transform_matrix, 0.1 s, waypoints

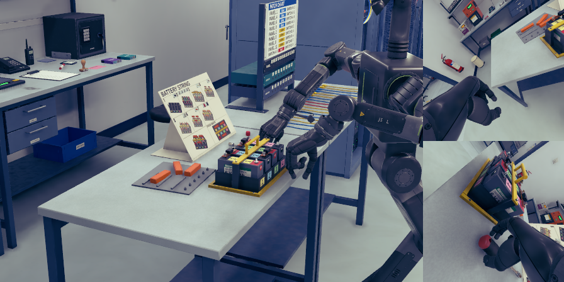R 344 -339 26, 23 -21 -95, 67 74 0, 46, tips 15 16 125, 24 77 126, 6 77 126, -10 40 66, -21 39 59. L 365 371 202, 0 0 -100, -99 17 0, 6, tips 16 -32 124, 16 -62 126, 6 -43 74, -10 -40 66, -22 -39 59. Base. Camera 680 1857 792, -5 -95 -31, -100 5 0
right matrix: -0.705 0.672 0.226 0.344 0.638 0.741 -0.209 -0.339 -0.308 -0.003 -0.951 0.026; gripper: 0.046; thumb: 0.015 0.016 0.125; index: 0.024 0.077 0.126; middle: 0.006 0.077 0.126; ring: -0.010 0.040 0.066; little: -0.021 0.039 0.059
left matrix: -0.166 -0.986 -0.002 0.365 -0.986 0.166 -0.002 0.371 0.003 0.001 -1.000 0.202; gripper: 0.006; thumb: 0.016 -0.032 0.124; index: 0.016 -0.062 0.126; middle: 0.006 -0.043 0.074; ring: -0.010 -0.040 0.066; little: -0.022 -0.039 0.059
base: 0.000 0.000 0.000

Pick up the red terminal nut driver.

right matrix: -0.706 0.671 0.227 0.344 0.638 0.741 -0.210 -0.339 -0.309 -0.003 -0.951 0.020; thumb: 0.015 0.017 0.125
left matrix: -0.166 -0.986 -0.004 0.365 -0.986 0.166 -0.004 0.371 0.004 0.003 -1.000 0.202; gripper: 0.005; thumb: 0.015 -0.032 0.124; little: -0.021 -0.039 0.059
base: 0.000 0.000 0.001
